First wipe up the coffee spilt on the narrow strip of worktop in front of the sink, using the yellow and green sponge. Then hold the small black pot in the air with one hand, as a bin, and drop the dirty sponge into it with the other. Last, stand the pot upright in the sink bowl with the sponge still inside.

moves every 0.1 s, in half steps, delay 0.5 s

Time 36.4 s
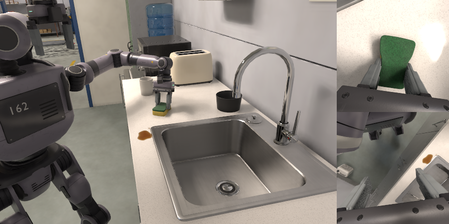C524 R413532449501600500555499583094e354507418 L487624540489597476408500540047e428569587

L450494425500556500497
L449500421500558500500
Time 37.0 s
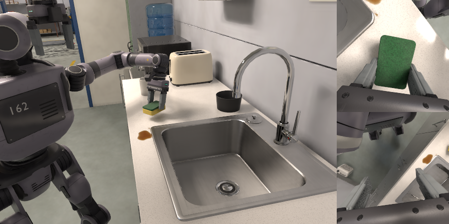C524 R413532449501600500555499583094e354507418 L478618526482597482428500570062e432571585

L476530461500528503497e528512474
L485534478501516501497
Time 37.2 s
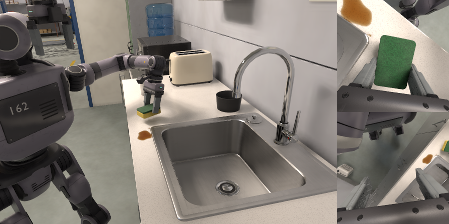C524 R413532449501600500555499583094e354507418 L474618520480597485440500580064e436573582

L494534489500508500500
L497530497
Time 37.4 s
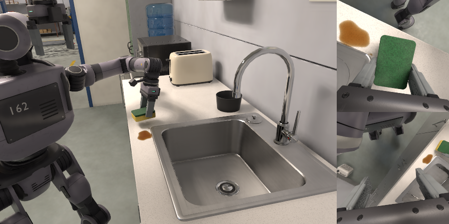C524 R413532449501600500555499583094e354507418 L468618512477597489458500591065e442576578

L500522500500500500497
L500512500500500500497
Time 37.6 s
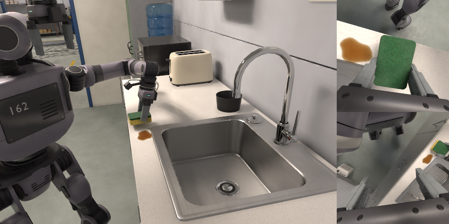C524 R413532449501600500555499583094e354507418 L465619506476597493473500596064e446578574

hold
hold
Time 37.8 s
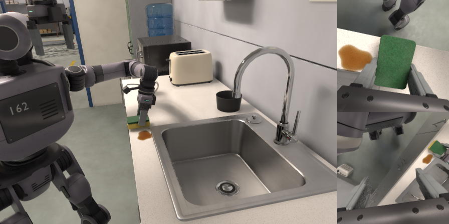C524 R413532449501600500555499583094e354507418 L463623503475597495479499598062e448579572

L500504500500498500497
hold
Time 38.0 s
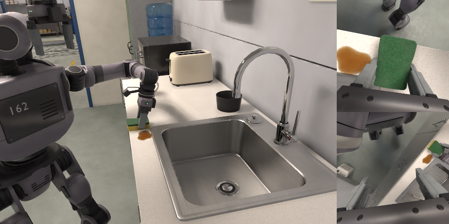C524 R413532449501600500555499583094e354507418 L463626503475597495481500598061e448579572

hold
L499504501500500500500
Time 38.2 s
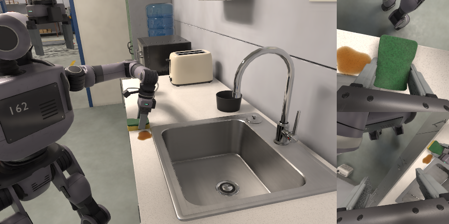C524 R412532449501600500555499583094e354507418 L463627503475597495481500598058e448580572

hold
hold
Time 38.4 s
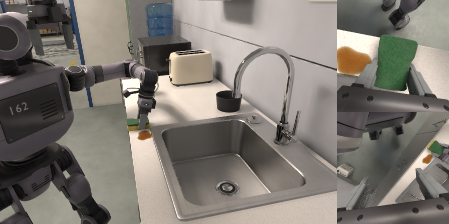C524 R413532449501600500555499583094e354507418 L463627503475597495481500598059e448580572

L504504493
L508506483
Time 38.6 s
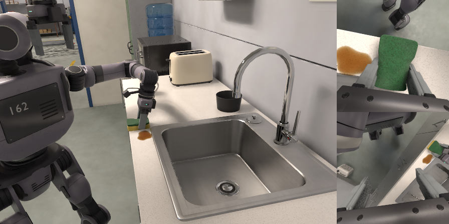C524 R413532449501600500555499583094e354507418 L463627502475597495480500598055e448580572

L515506467
L517506453
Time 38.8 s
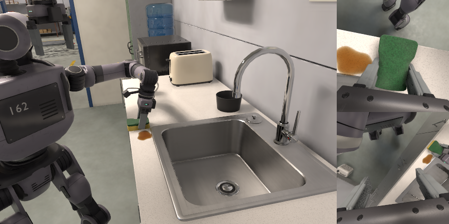C524 R413532449501600500555499583094e354507418 L462627503475597495480500598055e448580572

L517506442
L516504437
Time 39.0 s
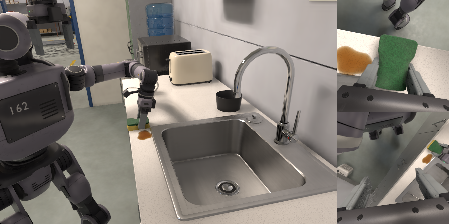C524 R413532449501600500555499583094e354507418 L462627503475597495480500598055e448579572

L515504435
L517506433
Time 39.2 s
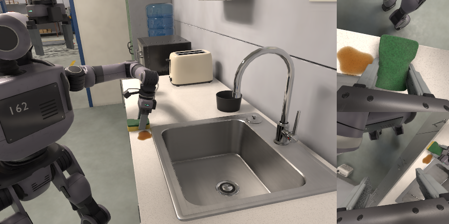C524 R412532449501600500555499583094e354507418 L463627500475597496481499598055e449580571

L517506433
L515506435
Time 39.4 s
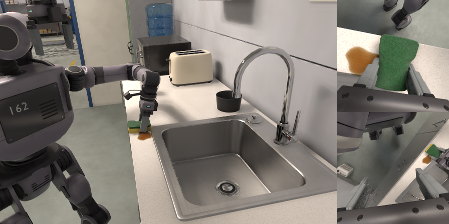C524 R412532449501600500555499583094e354507418 L465627495474597496481499598055e452582567

L513506440
L510506449
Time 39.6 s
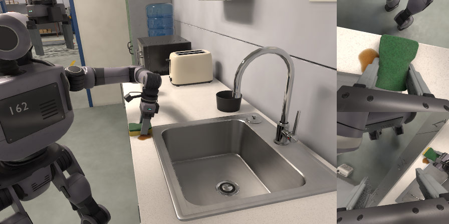C524 R412532449501600500555499583094e354507418 L466627489474597496481499598055e456584561

L507506476
L500506506
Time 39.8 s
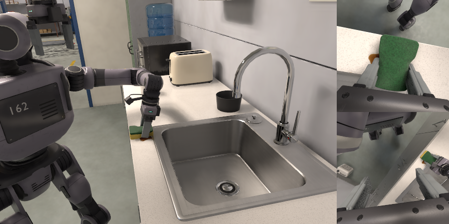C524 R412532449501600500555499583094e354507418 L468627482474597496481499598055e459586555

L494506538
L489504561
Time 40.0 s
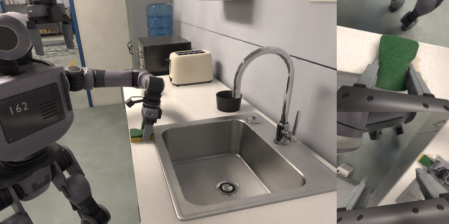C524 R412532449501600500555499583094e354507418 L469627476475597496481499598055e462587548

L486504575
L485504577
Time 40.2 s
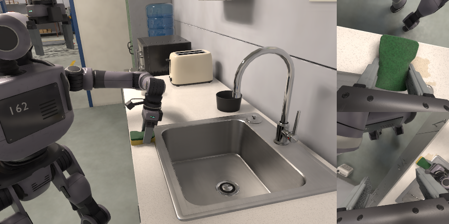C524 R412532449501600500555499583094e354507418 L470627471475597496481499598055e463587543

L485504577
L483504575
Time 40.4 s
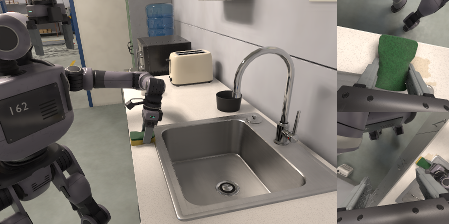C524 R413532449501600500555499583094e354507418 L470627473475597495481500598055e463587543

L485504574
L487504568
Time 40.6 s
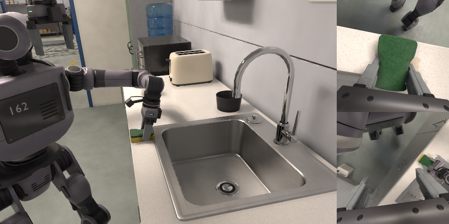C524 R413532449501600500555499583094e354507418 L469627478475597495480500598055e461587549

L490504551
L494504536
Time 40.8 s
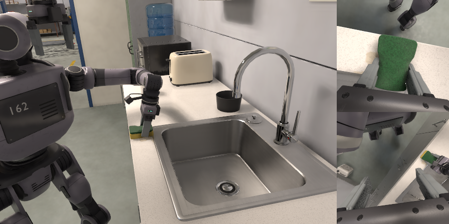C524 R413532449501600500555499583094e354507418 L467627487475597495480500598055e458585557

L495504520
hold
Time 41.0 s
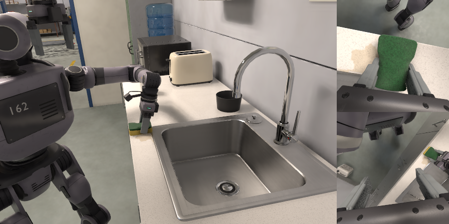C524 R413532449501600500555499583094e354507418 L465627494475597495480500598055e454584563

hold
hold
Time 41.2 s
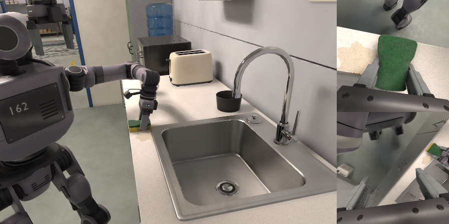C524 R413532449501600500555499583094e354507418 L464627501475597494480501598055e450581569

R507508496503506503500 L500494503
R514516491504514507500 L499482501501498501500
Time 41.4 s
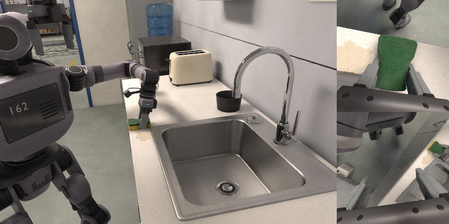C524 R413532449501600500555499583094e354507418 L464627503475597495480500598055e448580572

R526528481510524512500 L493470490499492504500
R536540477516532515500 L487458476496484510500
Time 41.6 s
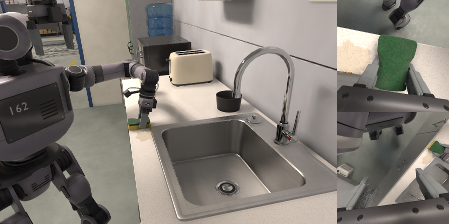C524 R413532449501600500555499583094e354507418 L464627504475597495480500598055e447580573

R547550473522542518500 L482448458495476517500
R557556475525548521500 L482444444491468521500
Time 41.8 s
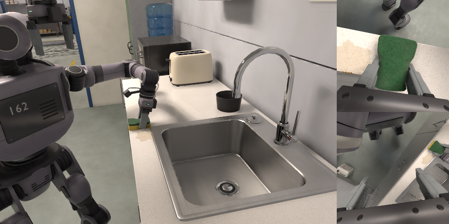C524 R413532449501600500556499583094e354507418 L463627504475597495481500598055e447580573

R565558479527552521500 L483446434488462524500
R566560486530552518500e546540466 L484450430485456527500
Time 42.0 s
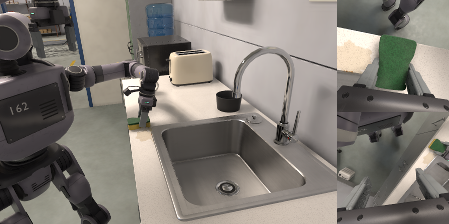C524 R415534447498600502561499579094e356507417 L463625504474596495479500598055e447580573

R568558490531552513500e537540458 L493452427484456526500
R569558494531552511500e536544448 L503450428481456526500
